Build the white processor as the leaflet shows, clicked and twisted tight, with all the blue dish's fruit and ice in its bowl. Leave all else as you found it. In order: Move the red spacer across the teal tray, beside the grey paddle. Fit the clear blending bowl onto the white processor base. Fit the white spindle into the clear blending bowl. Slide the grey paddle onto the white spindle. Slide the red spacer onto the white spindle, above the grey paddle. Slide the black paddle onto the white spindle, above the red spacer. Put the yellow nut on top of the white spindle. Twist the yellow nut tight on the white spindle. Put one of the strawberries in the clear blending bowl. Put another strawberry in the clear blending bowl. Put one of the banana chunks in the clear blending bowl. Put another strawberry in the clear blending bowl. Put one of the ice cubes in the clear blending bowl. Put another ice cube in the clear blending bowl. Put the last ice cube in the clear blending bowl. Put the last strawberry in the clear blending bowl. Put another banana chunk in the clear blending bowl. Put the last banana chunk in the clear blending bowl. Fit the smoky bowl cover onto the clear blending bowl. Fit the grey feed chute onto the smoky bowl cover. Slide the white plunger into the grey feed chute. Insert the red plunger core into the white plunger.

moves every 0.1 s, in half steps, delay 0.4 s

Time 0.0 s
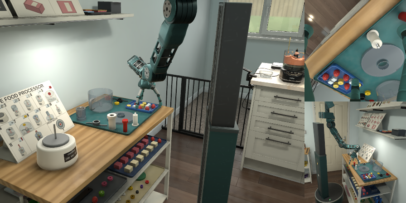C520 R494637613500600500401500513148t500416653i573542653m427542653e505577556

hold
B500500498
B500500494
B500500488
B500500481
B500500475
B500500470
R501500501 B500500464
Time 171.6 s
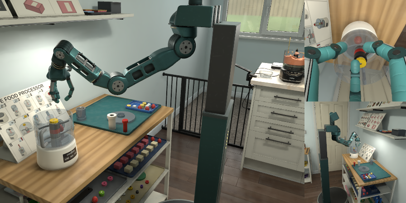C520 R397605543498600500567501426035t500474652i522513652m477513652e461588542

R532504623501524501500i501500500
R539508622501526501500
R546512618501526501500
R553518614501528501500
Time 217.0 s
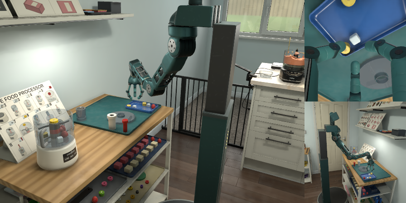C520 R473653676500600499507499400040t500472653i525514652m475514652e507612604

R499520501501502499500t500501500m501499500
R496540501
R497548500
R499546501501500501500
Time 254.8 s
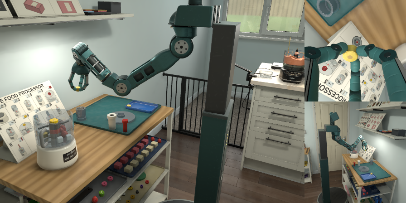C520 R400610586480598508504509401020t500476651i509505651m482510652e464596561

R474496377493498498500i492493495m512494494
R478498376492500497500i492493495m512494494
R484502376492504497500i492493495m512494494
R490508376492506497500i492493496m512494495
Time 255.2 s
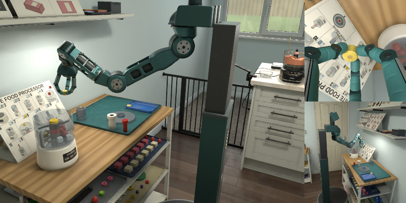C520 R391608561483598504512506401020t500476651i509505651m482510652e459587548

R495520385492506497500i493493496m512494495
R496532401494508497500i492493495m512494495
R498542436496506498500i492493495m512494494
R501544472i492493495m512494494
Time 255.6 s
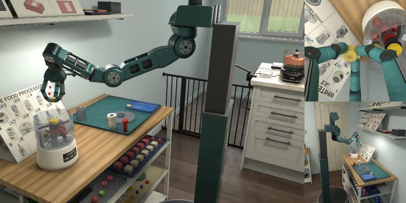C520 R387609533485599499509500400020t500476651i510506651m482510652e457574534

R500532494i492493495m512494494
Ri492493495m512495495
Ri492493495m512495495
Ri492493495m512495495
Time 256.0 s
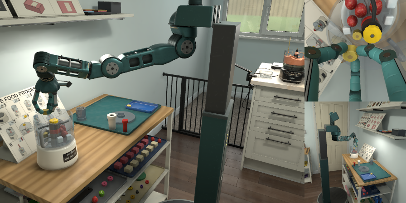C520 R387617518487599497505498400020t500476651i510505651m482510652e456565527

Rt500508497i494494496m509496496
Rt500503499i498498499m503499499
R499498501t500499500i501500500m499500500
R499494501t500499500i501501500
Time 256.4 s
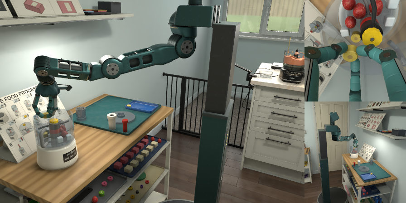C520 R387618518486599496506497400020t500476651i510505651m482510652e457566527

R500488500t500498500i502501500m499501500
R500470503t500498500i502501500m498501500
R498452513t500495500i506504500m495503500
R492446551501498499500t500495500i511506500
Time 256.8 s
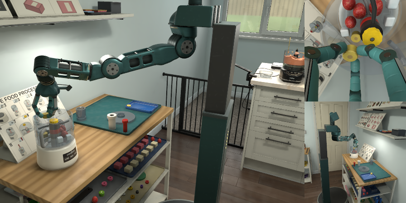C520 R386618518487599496506497400024t500474652i511506652m480511652e456565527

R489452592t500497500i512507501
R489466618501498499500t500501500
R492476627504498499500t500503500
R500486627504498499500
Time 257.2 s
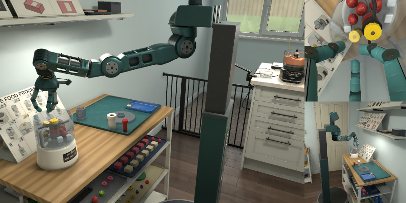C520 R386609523487599497506498400035t500469652i517510652m476514652e455564529

R509490625503498497500
R520496625
R529502626501500499500
R539512622503502497500
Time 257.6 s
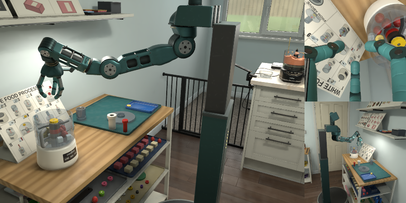C520 R385603549487599498508499400041t500471652i525514652m475514652e453571543

R546516618
R555522613502504496500
R561528607
R566532605502504496500
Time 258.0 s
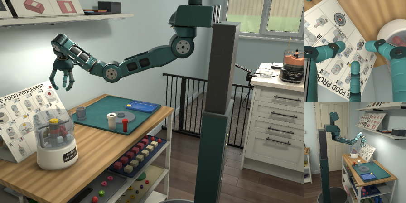C520 R391604576489599499508500400041t500471652i525514653m475514652e456580559

R569534602502506496500
R571536601500506497500
R572536599499506496500
R574536598499506496500
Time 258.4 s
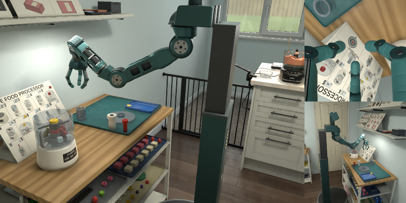C520 R405609600491600500505501400041t500471652i525514653m475514652e463591572

R572536599502504496500
R572536599502504496500
R572536599500506497500
R572536599500506497500
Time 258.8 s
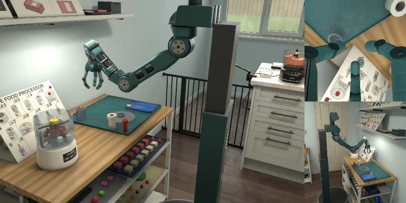C520 R421617622494600499501500400041t500471652i525514653m475514652e473600584

R574536598502506496500
R574536598502504496500
R572536599500504497500
R571538598500506497500
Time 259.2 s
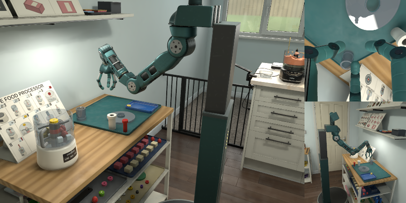C520 R437625643496600500497499400041t500471652i525514653m475514652e483605594

R568544595500506497500
R559564579501504499500
R544578560501504499500
R524576532501502499500
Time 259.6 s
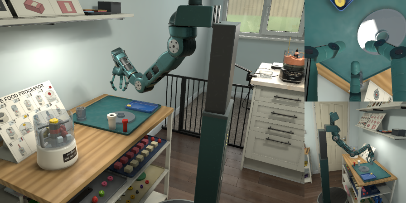C520 R454633664499600499493499400041t500471652i525514653m475514652e493605604

R507558510
R500532500
R499510499
hold
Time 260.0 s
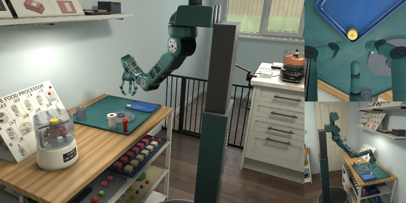C520 R464648678500600498491498400041t500471652i525514653m475514652e499606608

hold
R497518500t500499501i499500500
R496536501503500500500t500503499i495497498m505497498
R496542501t500501500i499500500m501500500
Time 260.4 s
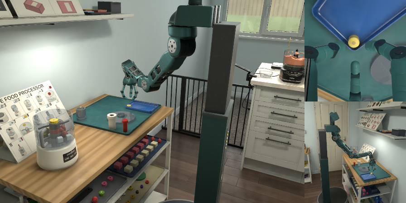C520 R464653678500600499491499400041t500471652i525514653m475514652e500607607

R499540501
R500534500i502501501m498501501
R503528500
R507516502
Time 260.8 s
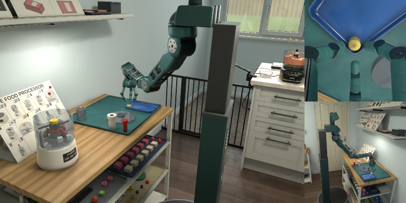C520 R464659678500600500491500400036t500473652i522513652m478513652e500608607

R511504506
R515500508
R517500509
R515500508
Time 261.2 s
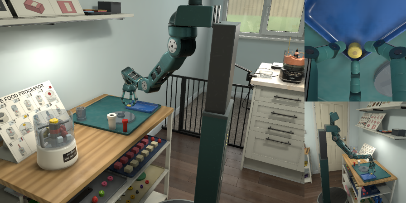C520 R464665678500600500491500400039t500472652i524514652m476514652e500608606

R514498506
R504500502
R494502497
R494508497
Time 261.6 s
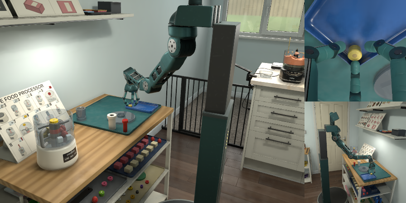C520 R467665680500600500491501400039t500472652i524514653m476514652e502608607

R500512500
R501512501
R501512501
R501508501
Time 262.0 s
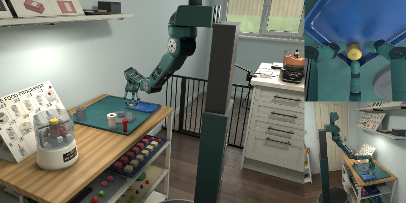C520 R468665680500600500491501400039t500472652i524514653m476514652e502609607

hold
hold
hold
Rt500504500i496497500m504498500
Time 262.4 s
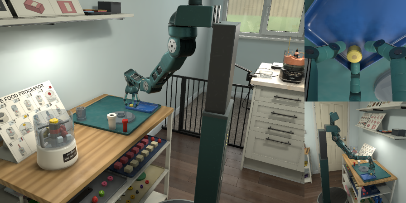C520 R468668680500600500491500400039t500472652i524514653m476514652e502608607

hold
Rt500504500i495497500m504497500
Rt500504500i495497500m504497500
Rt500504500i495497500m504497500
Rt500504500i495497500m505497500
Rt500502499i497498498m503498498
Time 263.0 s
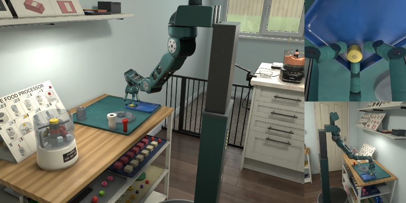C520 R468668680500600501491501400032t500475652i521512653m479512653e502608607

Rt500506497i492495495m508495495
Rt500510495i487492492m513492492
Rt500510495i487492493m514492493
R499486499t500510496
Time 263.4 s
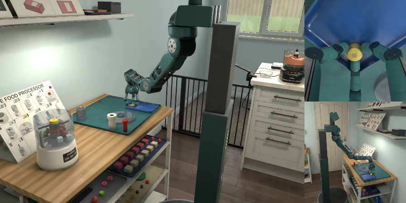C520 R468668680500600501491501400025t500478653i517510653m481511653e502608607

R499464499
R491444484500496500500m512493494
R476430462500488500500
R459428437500480500500
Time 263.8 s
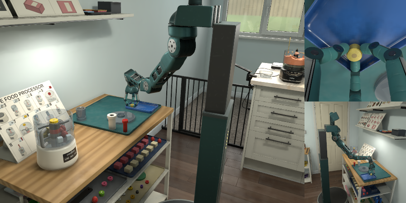C520 R468668680500600500491500400023t500479652i516509652m483510652e502609607

R447432419499474499500
R440436408497472500500
R439438404497472500500
R439438404499470499500
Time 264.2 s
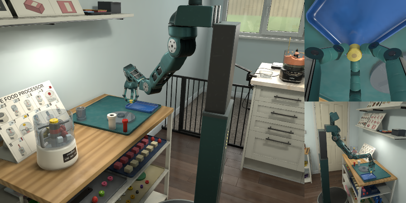C520 R464655675500600501497501400023t500479652i516509652m483510652e501611603

R437438405499470499500
R439438407497470500500
R437436405497470500500
R437436405499470499500
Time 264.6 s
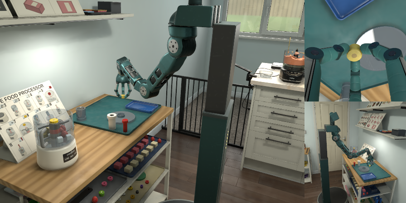C520 R451641656500600501517501401023t500480652i516509652m483510652e495613595

R439438407499470499500
R440438406499470501500
R442440404499470501500
R442442401499470499500
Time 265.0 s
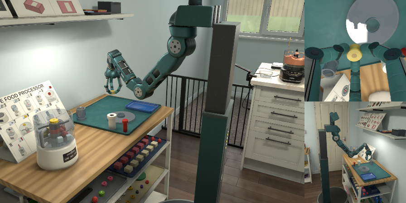C520 R438627635500600501539501408023t500480652i516509652m483510652e486610589

R445446399499470499500
R449450395500468500500
R452454392499468501500
R454458390497470500500
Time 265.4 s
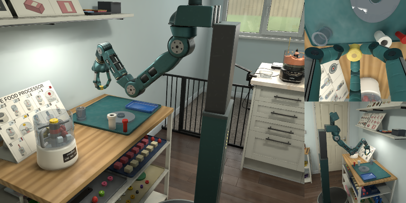C520 R424614615500600501559501419023t500480652i516509652m483510652e475603581

R455462386499470499500
R461468384500468500500
R465472382499468501500
R468476380499468501500
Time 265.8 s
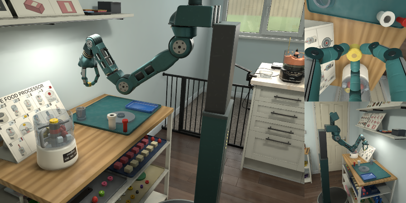C520 R413603592500600501576501435023t500480652i516509652m483510652e466596570

R473480379500468500500
R474486377500468500500
R477490374499470501500
R481494376499470501500
